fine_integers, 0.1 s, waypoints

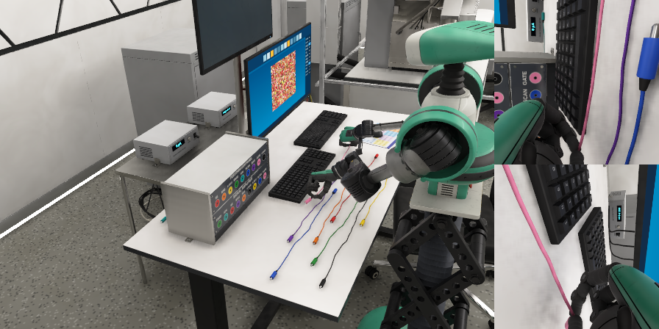R 428 -605 31, -2 -69 -72, 100 -2 -1, 0, tips 19 40 107, 23 52 108, 6 43 66, -10 40 59, -22 41 53. L 447 -97 32, 26 64 -72, -92 39 1, 0, tips 17 -40 107, 19 -53 108, 6 -44 65, -10 -41 59, -21 -41 53. Base. Camera -37 1357 1031, 41 -78 -48, -90 -43 -6
42813,-60471,3126,17915,17669,-7229,0,1889,3954,10693,2253,5160,10836,639,4342,6584,-978,4050,5887,-2157,4069,5326,44683,-9681,3195,-13560,20478,5543,0,1750,-4002,10700,1899,-5288,10841,647,-4421,6526,-973,-4110,5866,-2149,-4066,5304,0,0,0

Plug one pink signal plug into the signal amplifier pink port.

43498,-59589,4122,17915,17671,-7227,65,1889,4754,10193,2092,4479,10406,640,4443,6293,-978,4200,5601,-2141,4117,5190,45137,-9465,4194,-13557,20479,5543,0,1760,-4530,10389,1999,-4782,10529,646,-4442,6499,-1055,-4159,5820,-2085,-3978,5352,-48,-16,7
